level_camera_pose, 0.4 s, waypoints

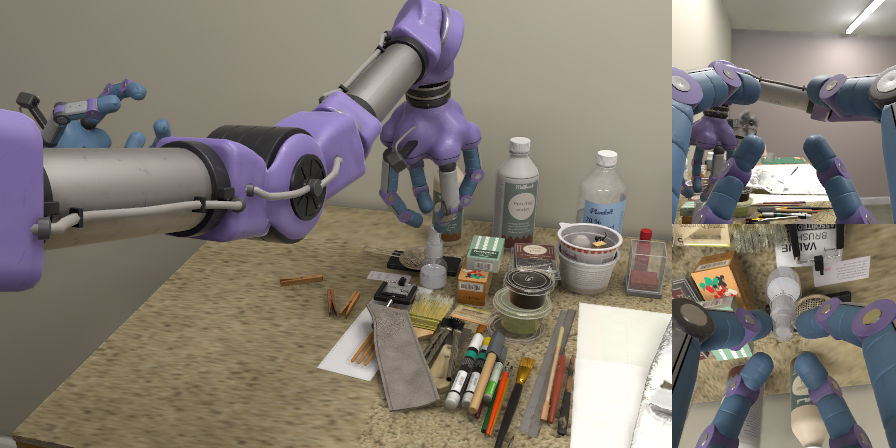R 131 477 1061, 8 98 16, -29 -13 95, 33, tips 0 -26 178, 26 0 178, 0 26 178, -26 0 178. L -274 313 1017, 76 -57 -32, -65 -58 -49, 56, tips 0 37 179, 38 0 179, 0 -38 179, -38 0 179. Camera 601, -1 42 91, 100 2 0
R533619515508598516471487595033t500500500i500500500m500500500r500500500 L432578504576443468435442451056t500500500i500500500m500500500r500500500

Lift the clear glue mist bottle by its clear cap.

R533626517508598515472488595026t500505501i496500501m500496501r504500501
